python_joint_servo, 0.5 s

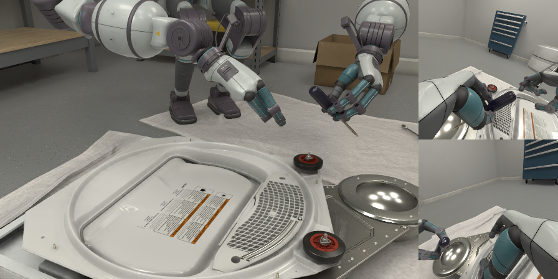R joints 76 45 -52 100 42 -34 66, 830 -107 302, 4 66 -75, 100 -9 -3, 38, tips 23 18 145, 22 99 149, 8 55 93. L joints 85 45 -65 95 57 -22 56, 823 61 291, -5 -71 -70, -100 6 0, 15, tips 22 -39 153, 34 -74 155, 9 -75 154. Torso joints 17. Camera 1542 -503 600, -86 30 -41, 33 94 0
right.servo_j([1.329, 0.788, -0.901, 1.744, 0.739, -0.585, 1.157])
right.gripper.move(0.038)
right.move_thumb(0.023, 0.018, 0.145)
right.move_index(0.022, 0.099, 0.149)
right.move_middle(0.008, 0.055, 0.093)
left.servo_j([1.475, 0.786, -1.126, 1.664, 0.988, -0.393, 0.969])
left.gripper.move(0.015)
left.move_thumb(0.022, -0.039, 0.153)
left.move_index(0.034, -0.074, 0.155)
left.move_middle(0.009, -0.075, 0.154)
torso.move(0.017)

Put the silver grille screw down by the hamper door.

right.servo_j([1.362, 0.654, -0.896, 1.652, 0.482, -0.830, 1.296])
right.gripper.move(0.014)
right.move_thumb(0.024, 0.035, 0.133)
right.move_index(0.026, 0.081, 0.136)
left.servo_j([1.546, 0.841, -1.222, 1.623, 1.223, -0.330, 0.777])
left.gripper.move(0.000)
left.move_thumb(0.026, -0.058, 0.147)
left.move_index(0.032, -0.063, 0.151)
left.move_middle(0.008, -0.067, 0.151)
torso.move(0.018)
